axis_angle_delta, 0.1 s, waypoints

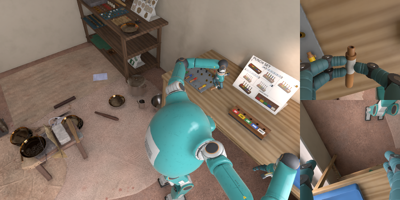R 277 -403 238, 0 0 -100, 0 100 0, 126, tips 0 -75 146, 12 74 147, -12 74 147. L 489 381 114, 7 -1 -100, -6 -100 0, 11, tips 0 15 130, 12 -14 130, -12 -13 131. Base. Camera -410 -584 1306, 21 63 -75, 95 -31 0

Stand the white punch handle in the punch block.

right position: -0.1 0.0 0.1
left position: 1.9 -6.9 3.0; rotation: -0.08 -0.60 -0.79 11.9; gripper: 0.0; thumb: 0.0 -1.0 -0.6; index: 0.0 0.6 -0.3; middle: 0.0 0.8 -0.4
base: 0.0 0.0 0.0
